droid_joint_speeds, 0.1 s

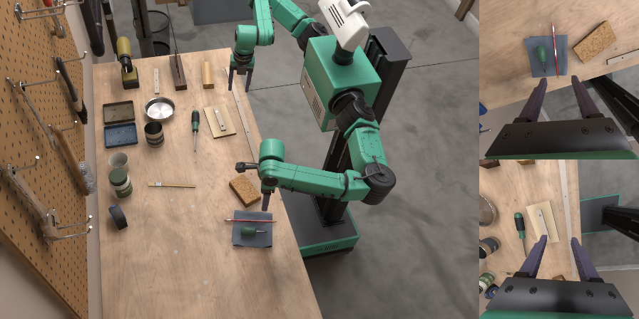R joints 121 57 -96 137 112 -91 4, 359 -129 1052, 7 -2 -100, -97 25 -7, 50. L joints 117 84 -106 102 -85 100 4, 382 328 1019, 0 0 -100, -25 -97 0, 50. Torso joints 758. Camera 648 963 2134, -16 -57 -80, -97 23 3

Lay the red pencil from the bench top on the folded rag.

done
